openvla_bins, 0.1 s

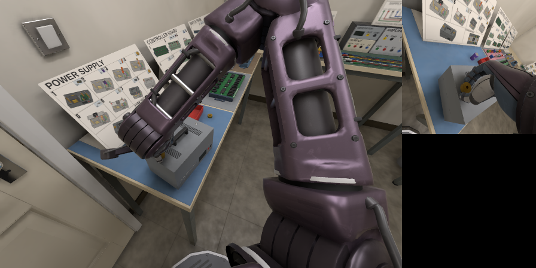R -117 57 438, 0 70 71, -16 -70 70, 25, tips 12 21 105, 20 58 105, 5 58 105, -8 33 54, -18 32 48. Base. Head -31 46. Camera 484, 0 -70 -72

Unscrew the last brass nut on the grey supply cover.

128 128 128 129 156 158 78 128 128 128 128 128 128 128 128 128 128 128 128 128 128 128 128 128 128 128 128
